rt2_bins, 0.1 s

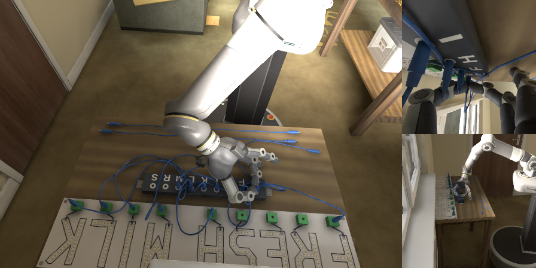R 608 116 48, 9 78 -61, -99 10 -3, 2, tips 0 -16 160, 30 94 177, 0 10 161, -30 94 177. Base. Camera 892 53 645, -54 -19 -82, -35 94 2

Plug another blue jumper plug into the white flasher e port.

0 128 128 128 128 128 128 255 128 128 128 128 128 128 128 128 128 128 128 128 128 128 128
